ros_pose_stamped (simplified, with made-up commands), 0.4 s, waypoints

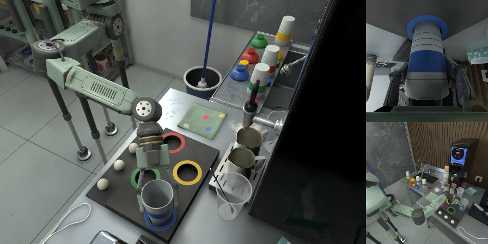R 832 -468 914, 55 -60 -58, 74 68 0, 72. Base. Camera 1066 -709 1578, -37 57 -73, 84 55 0
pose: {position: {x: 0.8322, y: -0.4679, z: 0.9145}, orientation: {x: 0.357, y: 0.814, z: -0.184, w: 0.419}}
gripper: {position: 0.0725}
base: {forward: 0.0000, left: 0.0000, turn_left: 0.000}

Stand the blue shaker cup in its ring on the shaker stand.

pose: {position: {x: 0.8321, y: -0.4676, z: 0.9007}, orientation: {x: 0.357, y: 0.814, z: -0.184, w: 0.420}}
gripper: {position: 0.0633}
base: {forward: 0.0003, left: -0.0001, turn_left: 0.000}
